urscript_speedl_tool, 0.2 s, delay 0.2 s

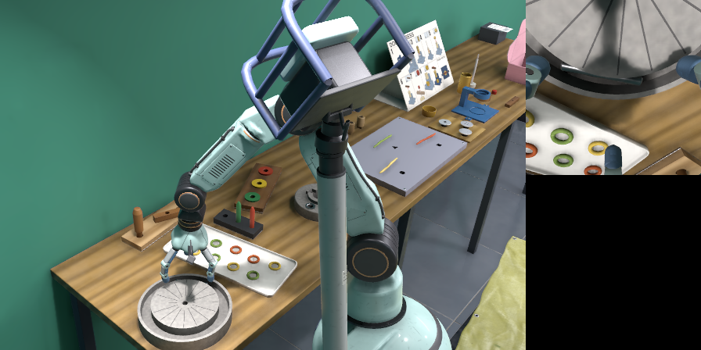R -153 1064 1183, -7 100 4, -92 -8 38, 113, tips 0 -65 147, 56 32 147, -56 32 146. Base. Camera 1140, 2 54 84, 100 -4 0

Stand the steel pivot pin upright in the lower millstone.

speedl(in_tool([-0.031, -0.011, 0.012, 0.11, 0.02, 0.38]), a=5)
rq_move(49)
set_thumb([0.000, 0.000, 0.000])
set_index([0.000, 0.000, 0.000])
set_middle([0.000, 0.000, 0.000])
set_base([0.000, 0.000, 0.00])
